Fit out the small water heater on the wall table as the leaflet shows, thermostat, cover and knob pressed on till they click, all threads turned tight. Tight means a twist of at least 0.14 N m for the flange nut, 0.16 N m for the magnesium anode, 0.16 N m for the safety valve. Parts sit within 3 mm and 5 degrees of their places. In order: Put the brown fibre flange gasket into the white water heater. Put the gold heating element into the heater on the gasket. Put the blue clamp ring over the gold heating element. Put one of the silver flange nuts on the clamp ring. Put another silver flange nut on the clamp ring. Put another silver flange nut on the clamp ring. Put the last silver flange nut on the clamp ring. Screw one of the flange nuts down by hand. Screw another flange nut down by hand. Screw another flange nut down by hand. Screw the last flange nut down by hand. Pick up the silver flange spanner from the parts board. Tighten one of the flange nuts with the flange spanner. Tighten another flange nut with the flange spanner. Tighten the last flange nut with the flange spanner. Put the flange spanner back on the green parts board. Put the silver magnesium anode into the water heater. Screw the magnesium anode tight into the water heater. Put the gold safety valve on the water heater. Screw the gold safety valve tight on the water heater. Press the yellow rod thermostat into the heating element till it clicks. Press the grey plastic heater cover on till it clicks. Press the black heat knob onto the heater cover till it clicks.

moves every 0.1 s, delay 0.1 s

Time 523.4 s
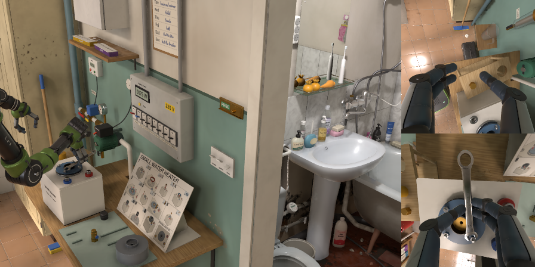C523 R360737719508596526574512434009t500488643i512514645m488513646e340695611 L283720772510594533591478535041t500530646i512472646m488471647e248702667

R493498503500490497500
R493498502499489497500
R493498502499489497500
R493498502499490497500
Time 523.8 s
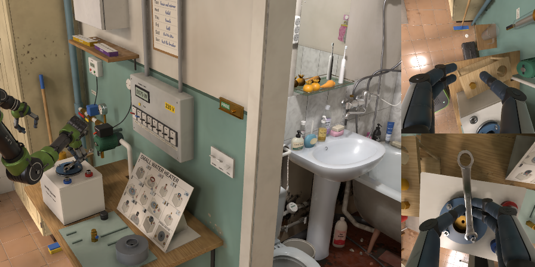C523 R357737720508596526581509442009t500488643i512514645m488513646e340694613 L283720772510594533591478535041t500530646i512472646m488471647e248702667

R493498502499490497500
R493498501500490497500
R493499499500490497500
R493500497500491497500
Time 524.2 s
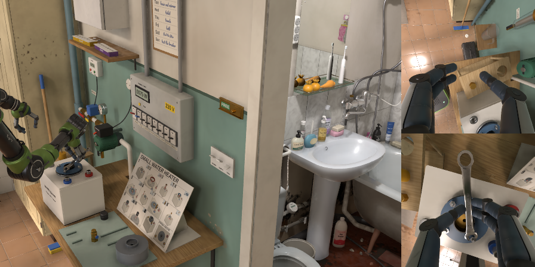C523 R355736721508596526587506451009t500488643i512514645m488513646e340693615 L283720772510594533591478535041t500530646i512472646m488471647e248702667

hold
hold
hold
R499499498500499500500
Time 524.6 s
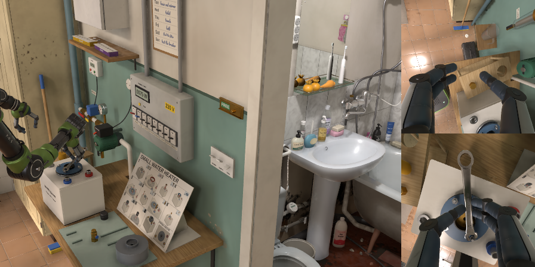C523 R354737721509596527591503458009t500488643i512514645m488513646e339693616 L283720772510594533591478535041t500530646i512472646m488471647e248702667

hold
hold
R499500494
R499501491
R499502491
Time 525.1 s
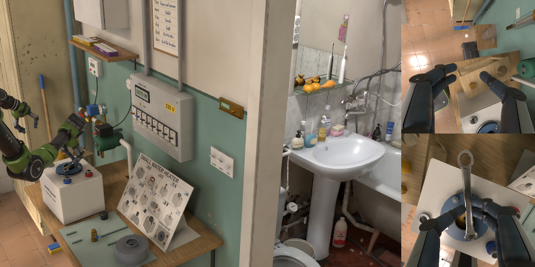C523 R353737720509596527591503459009t500488643i512514645m488513646e339693616 L283720772510594533591478535041t500530646i512472646m488471647e248702667

hold
hold
R500499498
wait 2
Ri500491497m500490496
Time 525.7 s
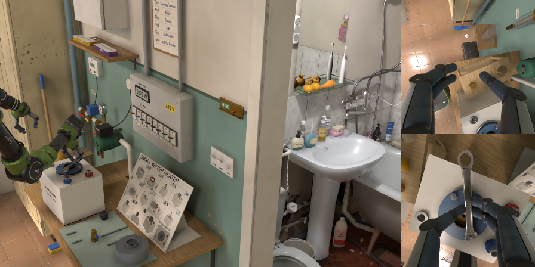C523 R353737719509596527591503459009t500488643i512514645m488513646e339694614 L283720772510594533591478535041t500530646i512472646m488471647e248702667

hold
R500499497
hold
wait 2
R504498496500508500500
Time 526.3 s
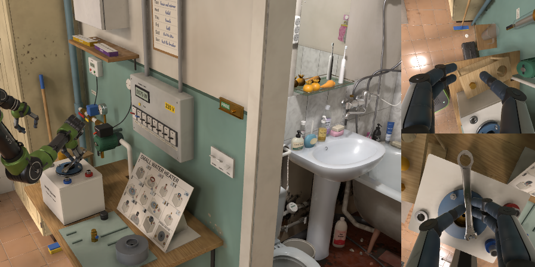C523 R353737718509596527591503459009t500487643i512513645m488513645e339694614 L283720772510594533591478535041t500530646i512472646m488471647e248702667

R508498494500516500500
R511499491500523500500
R512499490500524499500
R509499492500518499500
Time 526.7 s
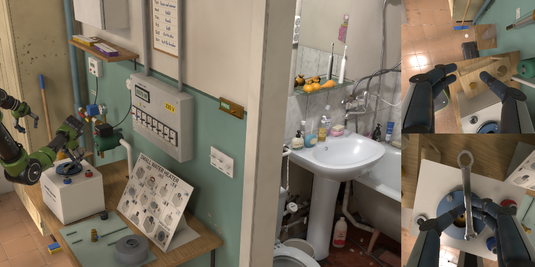C523 R355737717512596525585503447009t500487643i512513645m488513645e338695611 L283720772510594533591478535041t500530646i512472646m488471647e248702667

hold
R502499497501505500500
hold
hold
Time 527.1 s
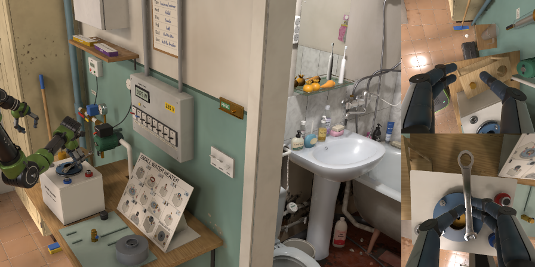C523 R357737716516596523576503435009t500487643i512513645m488512645e337697609 L283720772510594533591478535041t500530646i512472646m488471647e248702667

R500499498500500500500
R502499496500504500500
R505499493500512500500
R508499490500519500500
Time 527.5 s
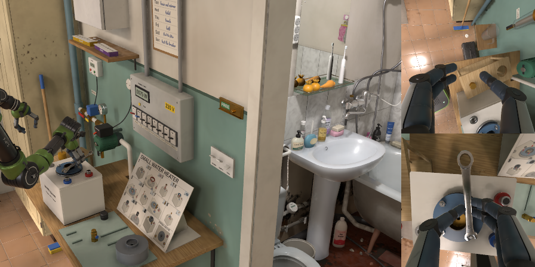C523 R358737715517596523574503432009t500487643i512513645m488512645e337697608 L283720772510594533591478535041t500530646i512472646m488471647e248702668

R509499487500524500500
R509499486500526500500
R508498485500527499500
R506499487500522499500
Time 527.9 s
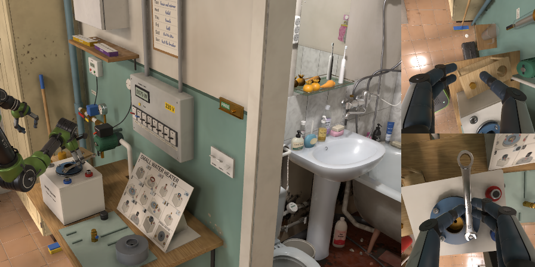C523 R360737712522596517554503416009t500487643i512513645m488512645e335698605 L283720772510594533591478535041t500530646i512472646m488471647e248702667

R504498491501514499500
R502499495
hold
hold
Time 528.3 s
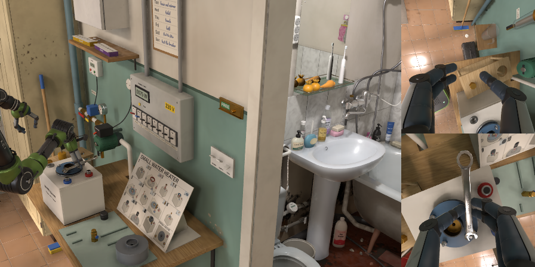C523 R362737709525596514540503408009t500487643i512513645m488512645e334699602 L283720772510594533591478535041t500530646i512472646m488471647e248702668

hold
R502499494500508500500
R503499489500516500500
R504499485500522500500
R503499484500524500500
